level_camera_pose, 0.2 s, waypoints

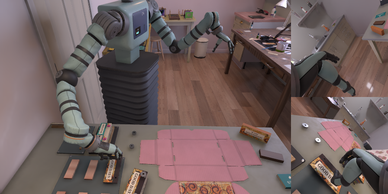R -157 628 466, 0 100 2, 100 0 2, 15, tips 14 20 90, 14 58 91, 5 37 62. L 457 403 1061, 0 100 0, -92 0 40, 81, tips 13 10 103, 18 -89 104, 3 -90 105. Base. Camera 1519, -1 57 82, 100 3 0
R461657367500600502600500502015t500500500i500500500m500500500 L614601515500600500408500540081t500500500i500500500m500500500 B500500500

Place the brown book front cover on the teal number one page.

R461661366500600500600500495014i501500500m500500499
